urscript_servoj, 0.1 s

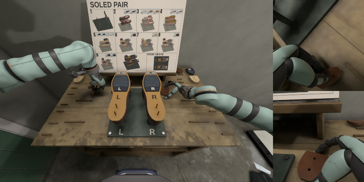R joints 53 72 -45 117 54 -45 114, 584 -172 8, 16 70 -69, 96 -26 -5, 81, tips 12 -12 102, 19 74 105, 3 129 86. L joints 97 62 -72 92 128 -105 -6, 561 225 47, 0 57 -82, 0 82 57, 2, tips 13 -30 105, 19 -44 106, 3 -46 105. Torso joints 123. Base. Head 0 33. Camera 236 0 420, 64 0 -76, 0 -100 0
servoj([0.9288, 1.2573, -0.7850, 2.0374, 0.9497, -0.7924, 1.9822]) # right
rq_move(0) # right
set_thumb([0.012, -0.012, 0.102]) # right
set_index([0.019, 0.074, 0.105]) # right
set_middle([0.003, 0.129, 0.086]) # right
servoj([1.6866, 1.0863, -1.2550, 1.6080, 2.2365, -1.8331, -0.1013]) # left
rq_move(248) # left
set_thumb([0.013, -0.030, 0.105]) # left
set_index([0.019, -0.044, 0.106]) # left
set_middle([0.003, -0.046, 0.105]) # left
set_torso([0.123])
set_base([0.000, 0.000, 0.0000])
set_head([0.0017, 0.5688])

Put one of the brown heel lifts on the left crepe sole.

servoj([0.9300, 1.2570, -0.7867, 2.0366, 0.9542, -0.7923, 1.9811]) # right
set_thumb([0.011, -0.012, 0.102]) # right
set_index([0.018, 0.072, 0.105]) # right
servoj([1.7290, 1.0262, -1.3165, 1.5951, 2.2163, -1.8898, -0.0206]) # left
rq_move(255) # left
set_thumb([0.016, -0.045, 0.100]) # left
set_index([0.017, -0.032, 0.101]) # left
set_middle([0.003, -0.042, 0.102]) # left
set_head([-0.0011, 0.5661])
